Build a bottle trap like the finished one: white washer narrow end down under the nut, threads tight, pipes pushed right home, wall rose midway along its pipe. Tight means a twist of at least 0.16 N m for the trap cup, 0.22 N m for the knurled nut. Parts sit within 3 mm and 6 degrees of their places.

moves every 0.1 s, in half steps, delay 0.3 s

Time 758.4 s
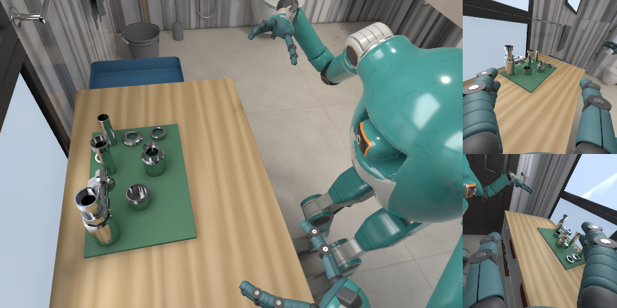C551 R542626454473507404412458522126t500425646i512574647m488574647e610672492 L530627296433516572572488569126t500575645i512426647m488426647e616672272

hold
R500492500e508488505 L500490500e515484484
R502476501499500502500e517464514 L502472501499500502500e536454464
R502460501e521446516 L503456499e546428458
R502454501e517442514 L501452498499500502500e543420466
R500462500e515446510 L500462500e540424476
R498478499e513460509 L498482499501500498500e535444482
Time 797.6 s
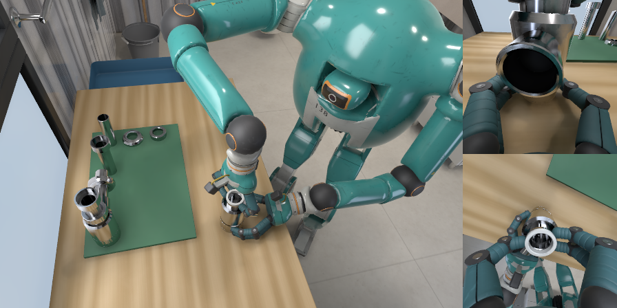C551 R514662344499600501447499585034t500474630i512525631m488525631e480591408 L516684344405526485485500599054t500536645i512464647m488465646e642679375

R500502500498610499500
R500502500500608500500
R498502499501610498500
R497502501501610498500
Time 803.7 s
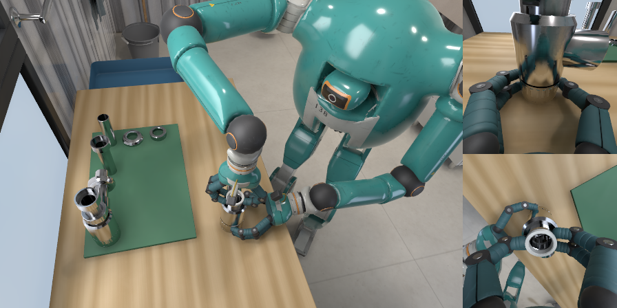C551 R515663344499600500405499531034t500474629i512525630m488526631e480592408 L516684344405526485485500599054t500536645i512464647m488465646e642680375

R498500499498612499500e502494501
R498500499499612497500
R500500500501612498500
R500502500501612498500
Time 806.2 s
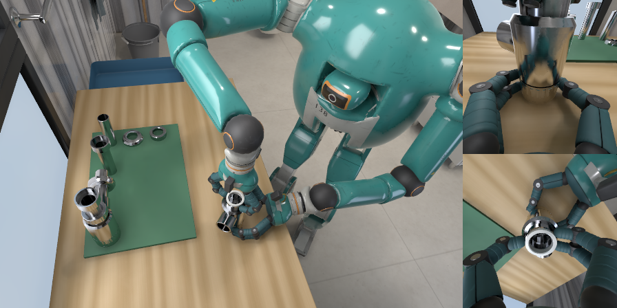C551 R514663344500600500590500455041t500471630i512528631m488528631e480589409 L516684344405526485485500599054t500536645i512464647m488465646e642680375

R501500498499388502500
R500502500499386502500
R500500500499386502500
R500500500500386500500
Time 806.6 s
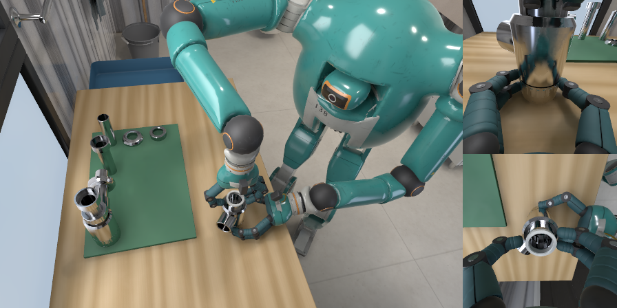C551 R514663344501600500589499546048t500467630i512532631m488532631e480590408 L516684344405526485484500599054t500536645i512464647m488465646e642680376

R503500499500386500500e502498497
R503500499499386502500
R502500501499386502500
R502500501499386502500
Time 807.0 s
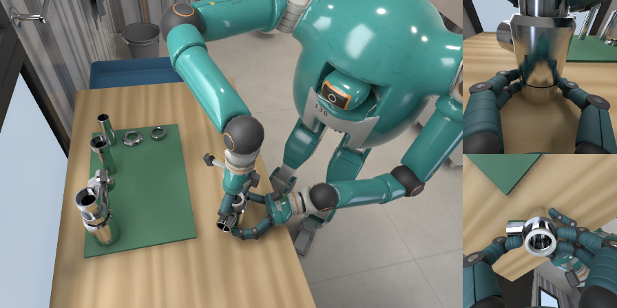C551 R514663344501600501523499597048t500467630i512532631m488532631e480591408 L516684344405526485484500599054t500536645i512464647m488465646e642680376

R500500500499388502500
R500500500499386502500
R502500501500386500500
R501500503500386500500e500496500
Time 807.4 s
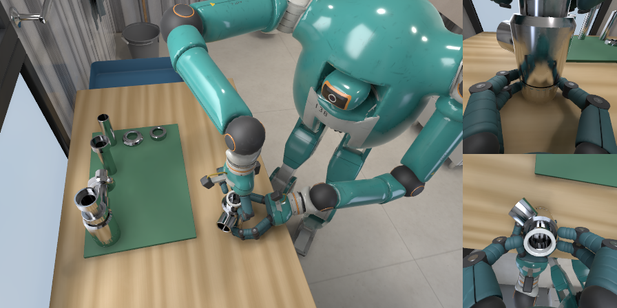C551 R515663344500600500442500581048t500467630i512532631m488532631e480592408 L516684344405526485484500599054t500536645i512464647m488465646e642680376

R499500502499386502500
R500500500499388502500
R500500500499388502500
R499500502499388502500
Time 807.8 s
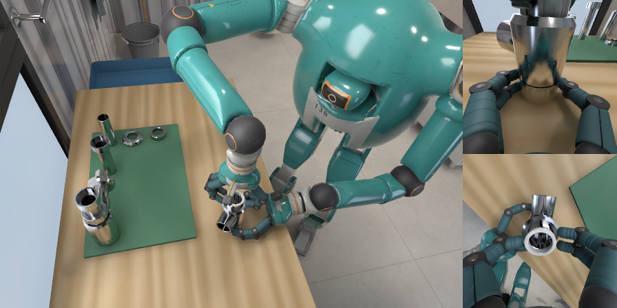C551 R515663344500600500402500519048t500467630i512532631m488532631e480592408 L516684344405526485484500599054t500536645i512464647m488465646e642680376

R499500502500386500500
R500500500502386501500e500498500
R500500500499388502500t500503500i500496500m500496500
R500500500499386502500t500504500i500495500m500495500
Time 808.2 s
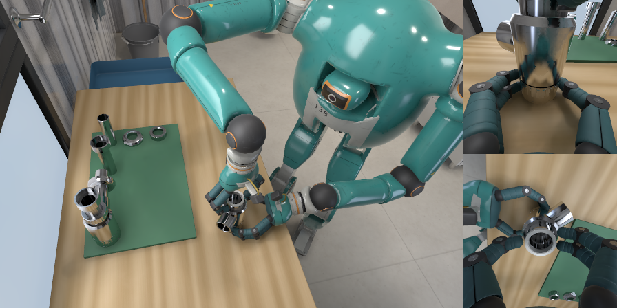C551 R515663344499600499421499439048t500467630i512532631m488532631e479593409 L516684344405526485484500599054t500536645i512464647m488465646e642680376

R497500501500396500500i500495500
R498500499500436500500t500506500i500495500m500495500
R500500500500480500500i500495500m500495500
R502500501500508500500t500502500i500500499m500495500
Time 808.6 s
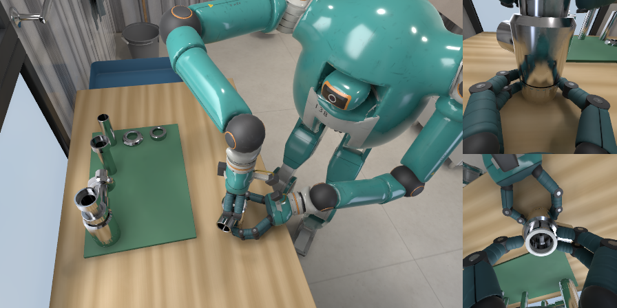C551 R515663344500600499504499400042t500470630i512529631m488529631e479593409 L516684344405526485484500599054t500536645i512464647m488465646e642680376

R502500501500526500500t500503498i500496498m500497498
R500500500500560500500t500512494i500489495m500490495
R500500500500594500500t500519490i500483493m500484492e504492498
R500500500501608498500t500520489i500482492m500482491
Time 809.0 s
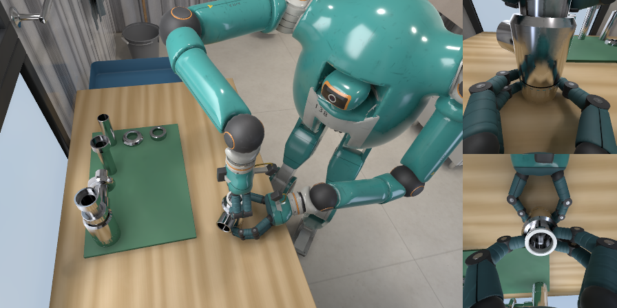C551 R515663344500600499517499401037t500472630i512527631m488526631e479593409 L516684344405526485484500599054t500536645i512464646m488465646e642680376

R500500500501612498500t500521488i500481492m500481491
R502502501501614498500
R503498499500612500500
R501500498500612500500e502492497
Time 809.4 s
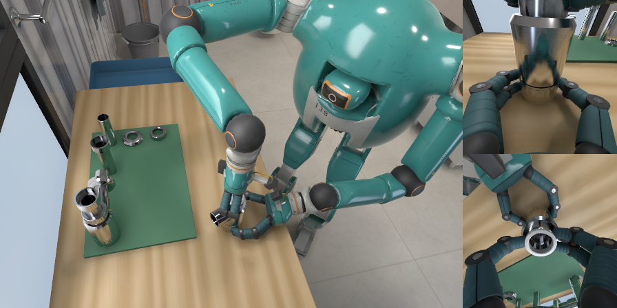C551 R514663344500600499460499408035t500474629i512525630m488525630e479592409 L516684344405526485485500599054t500536645i512464647m488465646e642679375

R501500498501610498500
R501500498501612498500
R500500500500614500500
R500500500500610500500
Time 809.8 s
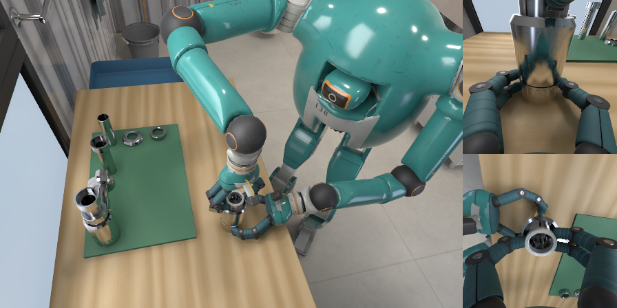C551 R515663344499600500405499470034t500474629i512526630m488525631e480592409 L516684344405526485485500599054t500536645i512464647m488465646e642679375

R498500499499612497500
R498500499499612497500e500494500
R498500499501612498500
R498500499501612498500
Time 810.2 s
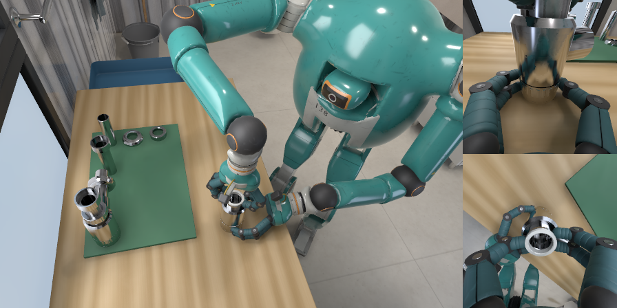C551 R515663344499600501414499551034t500474629i512525630m488525631e480592408 L516684344405526485485500599054t500536645i512464647m488465646e642679375

R498500499500612500500
R497500501500614500500
R499500502498612499500
R499500502498612499500e498492503
